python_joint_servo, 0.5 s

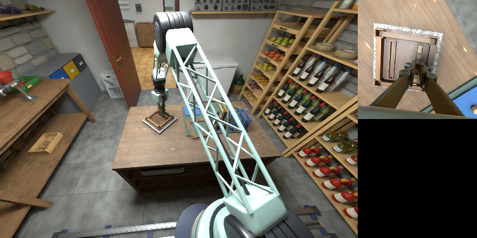R joints -19 59 83 1 38 -27, 892 293 926, 1 1 -100, 71 -70 0, 11. Torso joints 277. Base. Head -5 47. Camera 60 204 1707, 68 -6 -73, -8 -100 0
arm.servo_j([-0.324, 1.025, 1.446, 0.013, 0.659, -0.478])
arm.gripper.move(0.011)
torso.move(0.277)
base.move(0.000, 0.000, 0.000)
head.move(-0.080, 0.816)

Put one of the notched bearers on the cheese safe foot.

arm.servo_j([-0.325, 1.018, 1.444, 0.007, 0.669, -0.473])
arm.gripper.move(0.000)
head.move(-0.082, 0.816)
